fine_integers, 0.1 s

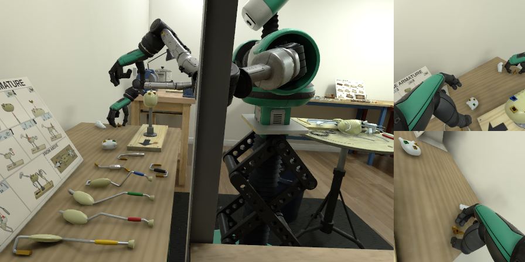R 654 -243 865, 0 0 -100, 79 61 0, 33, tips 15 23 124, 24 71 126, 7 71 125, -10 41 66, -21 39 59. L 528 86 1102, 8 -24 -97, -100 1 -9, 72, tips 15 -3 124, 24 -90 126, 6 -91 125, -10 -40 66, -21 -39 59. Base. Camera 318 995 1190, -5 -96 -26, -100 3 7
65393,-24288,86478,13839,28164,31,3327,1487,2270,12434,2369,7084,12555,652,7109,12504,-972,4076,6618,-2100,3924,5932,52767,8592,110238,21089,-21501,3477,7231,1505,-312,12444,2409,-9009,12578,603,-9077,12527,-1000,-4006,6600,-2112,-3911,5942,0,0,0

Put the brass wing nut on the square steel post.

65386,-24360,86465,13850,28159,30,2777,1486,2771,12432,2369,6484,12555,652,6609,12504,-977,4073,6573,-2158,3922,5933,52769,8600,110235,21089,-21501,3478,7224,1501,-341,12446,2414,-9013,12576,601,-9094,12529,-1012,-4034,6555,-2161,-3919,5902,6,5,1
